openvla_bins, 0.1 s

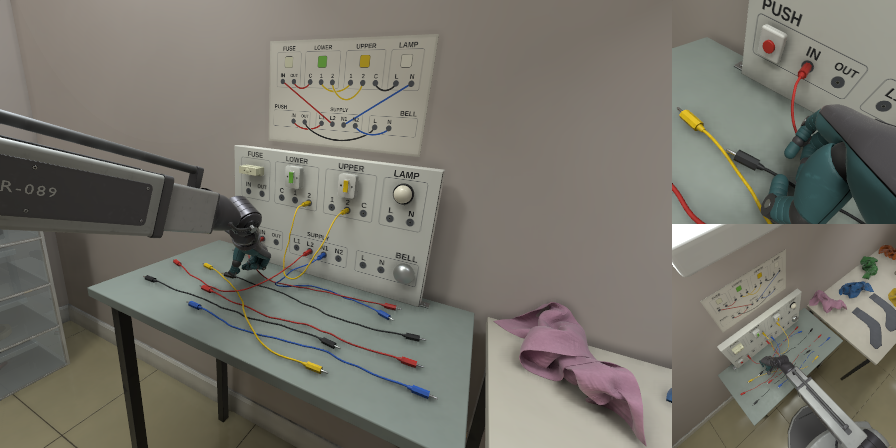R -256 132 830, -39 87 30, 35 -16 92, 7, tips 18 29 104, 18 66 105, 6 37 87, -9 31 78, -19 32 70. Base. Camera 1191, 8 -95 -29

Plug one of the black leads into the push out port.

126 128 129 128 128 128 20 128 128 128 128 128 128 128 128 128 128 128 128 128 128 128 128 128 128
